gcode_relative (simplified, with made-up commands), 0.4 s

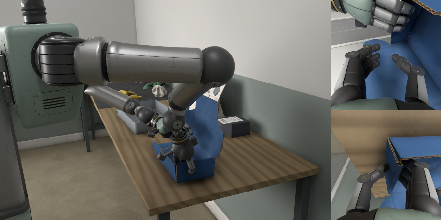R 494 -111 873, 30 8 -95, 11 99 11, 4, tips 0 -1 143, 23 23 145, 0 21 146, -23 19 146. L 547 -7 955, 27 -93 -25, 12 29 -95, 26, tips 0 23 145, 23 -21 146, 0 -21 147, -23 -21 147. Base. Camera -84 -971 1425, 47 83 -29, 86 -50 -5

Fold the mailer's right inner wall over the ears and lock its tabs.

T1 G91 G1 X0.0 Y-0.3 Z-0.1 A0.0 B0.0 C0.0 S0.0
T2 G91 G1 X7.0 Y-67.5 Z-5.1 A0.8 B-0.1 C-5.0 S26.2
